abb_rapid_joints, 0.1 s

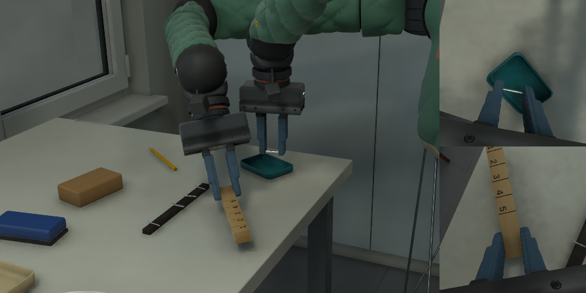R joints 88 26 -90 111 94 -60 -1, 649 153 786, -6 51 -86, 99 -7 -12, 21. L joints 122 27 -121 131 103 -60 153, 531 16 799, 0 -2 -100, 88 -48 1, 25. Torso joints 447. Camera 840 1074 1218, -18 -92 -35, -98 21 -4
T_ROB_R: MoveAbsJ [87.6,26.1,-90.0,111.0,94.1,-59.7,-0.9], vmax, fine, tool0;
T_ROB_R: g_MoveTo 21.1;
T_ROB_L: MoveAbsJ [122.5,27.4,-121.3,130.7,103.5,-59.8,153.3], vmax, fine, tool0;
T_ROB_L: g_MoveTo 24.5;
Set_torso [447.0];

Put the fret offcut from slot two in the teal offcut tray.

T_ROB_R: MoveAbsJ [87.6,26.1,-90.0,111.1,94.1,-59.7,-0.8], vmax, fine, tool0;
T_ROB_R: g_MoveTo 0.3;
T_ROB_L: MoveAbsJ [122.2,24.9,-121.3,128.9,104.0,-60.3,153.4], vmax, fine, tool0;
T_ROB_L: g_MoveTo 20.6;
